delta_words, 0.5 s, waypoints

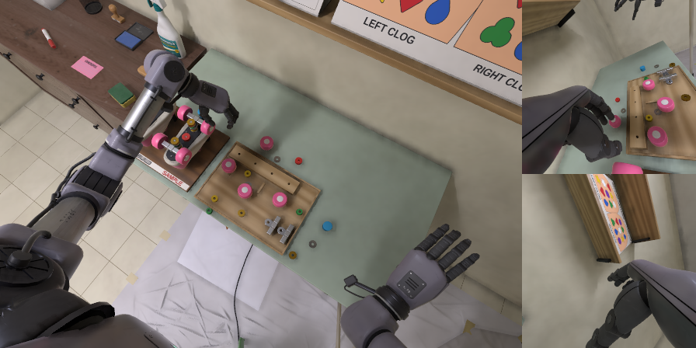R 368 570 44, 82 44 36, 18 -80 57, 96, tips 15 -12 123, 26 105 124, 5 106 125, -16 106 122, -40 102 103. L -121 664 421, 5 100 -6, -100 6 8, 37, tips 15 -21 125, 23 -73 125, 5 -73 125, -11 -40 66, -27 -38 59. Base. Head 33 69. Camera 869, 0 93 36, 100 0 0

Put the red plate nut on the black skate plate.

R right 0 tipaway 0m500500500r500500500 L right 125 down 34 near 17 tipaway 1 ccw 7 tipleft 1t500500500i500500500m500500500r500500499l500500500 E499500
